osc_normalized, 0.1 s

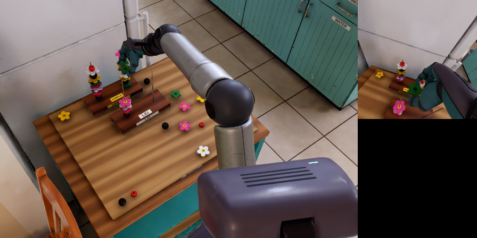R 687 -25 266, 7 37 -92, 100 -9 4, 24, tips 15 19 125, 15 72 126, 7 45 64, -10 42 58, -21 41 52. Base. Camera -91 335 1141, 47 -35 -81, -58 -82 2

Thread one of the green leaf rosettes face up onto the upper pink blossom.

[-0.021, 0.030, -0.014, 0.000, 0.000, 0.000, 0.82, 0.000, 0.000, 0.000, 0.000, 0.000, 0.000, 0.000, 0.000, 0.000, 0.000, 0.000, 0.000, 0.000, 0.000, 0.000, 0.000, 0.000, 0.000]
